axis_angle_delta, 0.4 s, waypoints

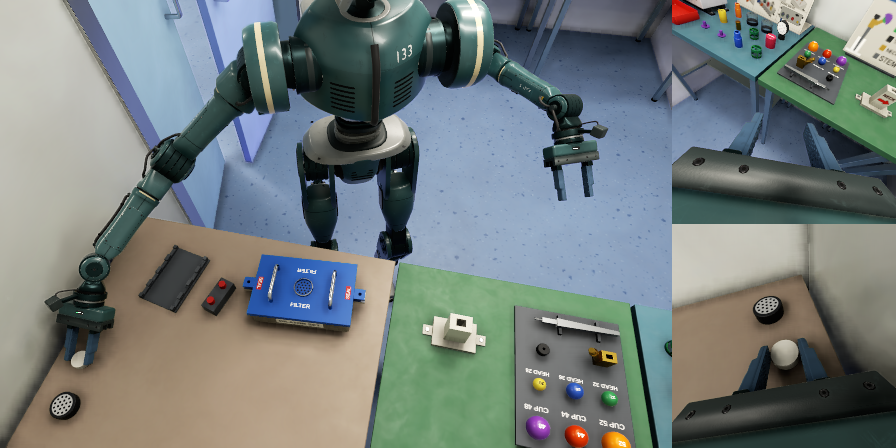R 454 -739 872, 79 -32 -53, -38 -93 0, 39. L 307 470 1004, 82 -1 -57, 0 -100 1, 57. Base. Camera 835 -178 1840, -55 7 -83, 16 99 -3

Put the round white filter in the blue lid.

right position: -0.3 4.4 3.3; rotation: 0.00 0.00 1.00 7.9; gripper: 3.7
left position: 0.0 0.0 0.0
base: 0.0 0.0 0.0
